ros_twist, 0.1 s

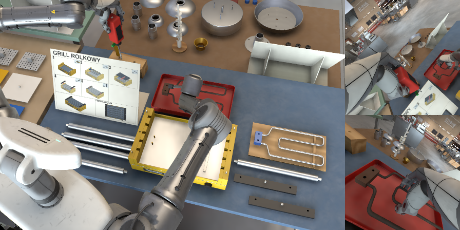R 790 63 70, -2 8 -100, 94 35 1, 52, tips 13 16 134, 25 84 136, 7 84 135, -11 85 131. L 643 299 479, 0 0 -100, -100 0 0, 36, tips 14 -24 134, 26 -75 135, 7 -76 135, -11 -47 60. Base. Camera 20 -416 1280, 43 33 -84, 56 -83 -4

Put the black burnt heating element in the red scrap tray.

right_twist: {linear: {x: 0.006, y: 0.014, z: -0.115}, angular: {x: 0.03, y: 0.00, z: -0.03}}
right_gripper: {position: 0.037}
right_thumb: {thumb_x: 0.000, thumb_y: 0.000, thumb_z: 0.000}
right_index: {index_x: 0.004, index_y: 0.010, index_z: 0.001}
right_middle: {middle_x: 0.000, middle_y: 0.000, middle_z: 0.000}
right_ring: {ring_x: 0.000, ring_y: 0.000, ring_z: 0.000}
left_twist: {linear: {x: 0.000, y: 0.000, z: 0.000}, angular: {x: 0.00, y: 0.00, z: 0.00}}
left_gripper: {position: 0.021}
left_thumb: {thumb_x: 0.000, thumb_y: -0.010, thumb_z: 0.000}
left_index: {index_x: 0.000, index_y: 0.000, index_z: 0.000}
left_middle: {middle_x: 0.000, middle_y: 0.000, middle_z: 0.000}
left_ring: {ring_x: 0.000, ring_y: 0.000, ring_z: 0.000}
cmd_vel: {linear: {x: 0.000, y: 0.000}, angular: {z: 0.00}}
